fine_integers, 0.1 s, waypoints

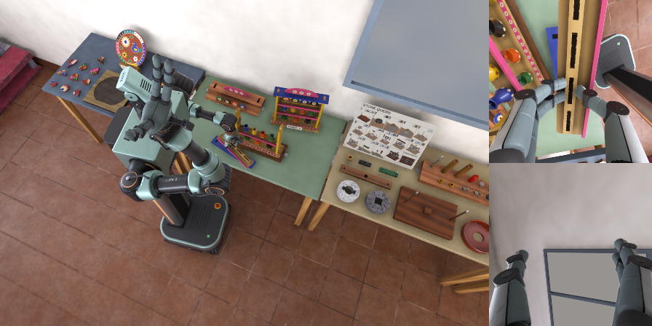R 318 -260 2088, 22 -31 93, 15 95 28, 126, tips 0 -75 146, 12 74 147, -12 74 147. L 261 289 950, 2 1 -100, -53 -85 -2, 11, tips 0 15 145, 12 -13 146, -12 -14 146. Base. Camera 591 -562 2553, -13 42 -90, 97 25 -3
31782,-25953,208780,2998,2446,-1163,12610,0,-7489,14558,1152,7365,14673,-1152,7365,14673,26111,28850,94958,-30062,8584,-298,1097,0,1459,14481,1151,-1329,14633,-1151,-1365,14584,0,0,0

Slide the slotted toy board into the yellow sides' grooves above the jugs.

32137,-25791,208743,2947,2412,-1172,12610,0,-7487,14560,1152,7360,14675,-1151,7360,14675,31787,33072,97260,-30955,4340,-496,1,0,-666,13464,1151,549,13740,-1151,323,13843,5,-5,1
